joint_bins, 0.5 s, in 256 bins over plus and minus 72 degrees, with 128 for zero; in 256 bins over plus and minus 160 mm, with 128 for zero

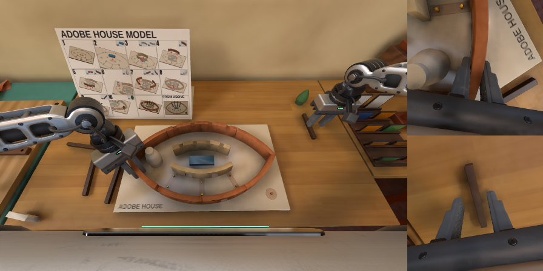R joints 84 61 -112 81 -89 63 -160, 456 -404 45, 0 0 -100, -1 100 0, 34. L joints 53 63 -81 124 -98 74 -78, 270 190 60, -24 -24 -94, -70 72 0, 14. Torso joints 456. Base. Head 0 58. Camera 109 0 514, 53 0 -85, 0 -100 0

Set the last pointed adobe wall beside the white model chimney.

128 128 128 128 128 128 128 78 126 127 127 126 126 126 127 1 128 128 128 128 128 128
